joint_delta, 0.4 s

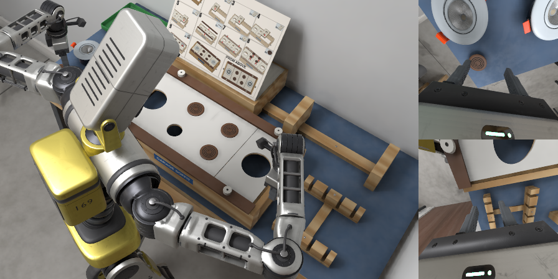R joints 90 59 -86 111 -88 94 -60, 414 -253 1032, 0 0 -100, 93 37 0, 45. L joints 97 126 -104 101 -95 83 -43, 141 611 946, 0 0 -100, -30 -95 0, 76. Torso joints 462. Base. Camera -150 -693 2208, 34 47 -81, 84 -55 3

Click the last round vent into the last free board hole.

L525484419398496431423500 B500500500
